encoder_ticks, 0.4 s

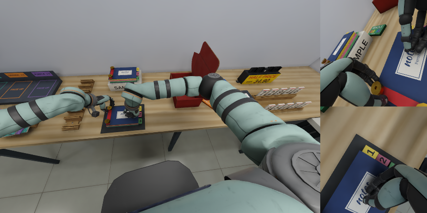R joints 78 28 -76 97 -136 85 -5, 461 62 52, 33 71 -62, -27 -56 -78, 5, tips 13 31 105, 18 48 105, 3 48 106. L joints 66 61 -71 107 72 -53 46, 514 149 52, -1 1 -100, -79 61 2, 29, tips 13 -18 104, 18 -59 105, 3 -60 105. Torso joints 231. Base. Camera 136 -20 545, 54 -17 -82, -25 -97 4
2933,2369,1186,3148,505,3010,1996,5,13,31,105,18,48,105,3,48,106,2801,2744,1239,3262,2865,1449,2567,29,13,-18,104,18,-59,105,3,-60,105,231,0,0,2048

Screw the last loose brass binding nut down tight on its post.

2924,2363,1182,3137,494,2998,1999,19,12,31,104,18,49,105,3,77,110,2791,2650,1264,3310,2754,1021,3277,25,13,-22,105,18,-57,105,3,-57,105,231,0,0,2048
